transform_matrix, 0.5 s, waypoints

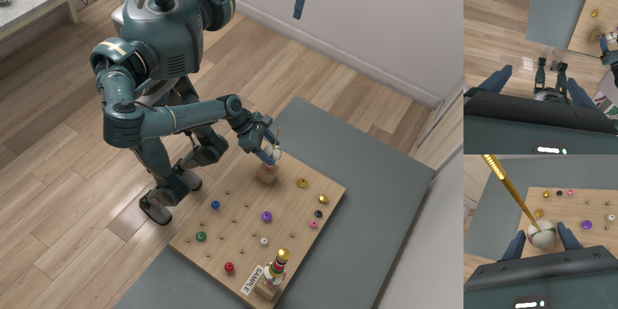R 513 -92 176, 66 25 -71, 35 -94 0, 64. L 392 214 456, 0 0 -100, 0 -100 0, 110. Base. Camera 741 -745 1118, -28 50 -82, 82 57 7
right matrix: 0.665 0.352 0.659 0.513 0.249 -0.936 0.249 -0.092 0.704 -0.002 -0.710 0.176; gripper: 0.064
left matrix: 1.000 0.001 0.001 0.392 0.001 -1.000 -0.001 0.214 0.001 0.001 -1.000 0.456; gripper: 0.110
base: 0.000 0.000 0.000

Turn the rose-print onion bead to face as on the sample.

right matrix: 0.414 0.814 0.409 0.514 0.572 -0.581 0.578 -0.093 0.708 -0.005 -0.706 0.177
left matrix: 1.000 0.001 0.000 0.391 0.001 -1.000 -0.001 0.214 0.000 0.001 -1.000 0.456
